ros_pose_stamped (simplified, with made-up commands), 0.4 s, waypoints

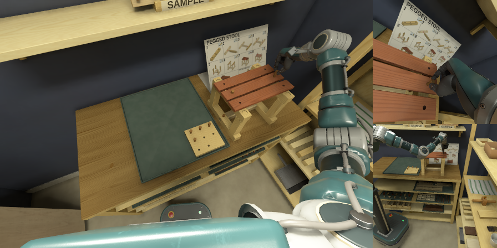R 655 -466 1118, 5 -2 -100, 99 10 5, 1, tips 15 35 124, 17 58 125, 7 45 63, -10 43 56, -22 42 51. Base. Head -4 59. Camera 121 -11 1584, 51 -3 -86, -7 -100 0
pose: {position: {x: 0.6545, y: -0.4663, z: 1.1180}, orientation: {x: 0.672, y: 0.740, z: 0.010, w: 0.024}}
gripper: {position: 0.0013}
thumb: {thumb_x: 0.0146, thumb_y: 0.0350, thumb_z: 0.1240}
index: {index_x: 0.0165, index_y: 0.0576, index_z: 0.1252}
middle: {middle_x: 0.0065, middle_y: 0.0449, middle_z: 0.0632}
ring: {ring_x: -0.0102, ring_y: 0.0428, ring_z: 0.0560}
little: {little_x: -0.0220, little_y: 0.0420, little_z: 0.0509}
base: {forward: 0.0000, left: 0.0000, turn_left: 0.000}
head: {pan: -0.071, tilt: 1.029}

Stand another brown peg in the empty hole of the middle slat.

pose: {position: {x: 0.6538, y: -0.4665, z: 1.1181}, orientation: {x: 0.673, y: 0.740, z: 0.010, w: 0.025}}
gripper: {position: 0.0069}
thumb: {thumb_x: 0.0143, thumb_y: 0.0306, thumb_z: 0.1241}
index: {index_x: 0.0160, index_y: 0.0630, index_z: 0.1256}
middle: {middle_x: 0.0065, middle_y: 0.0449, middle_z: 0.0641}
ring: {ring_x: -0.0106, ring_y: 0.0422, ring_z: 0.0559}
little: {little_x: -0.0217, little_y: 0.0420, little_z: 0.0508}
base: {forward: 0.0000, left: 0.0001, turn_left: 0.000}
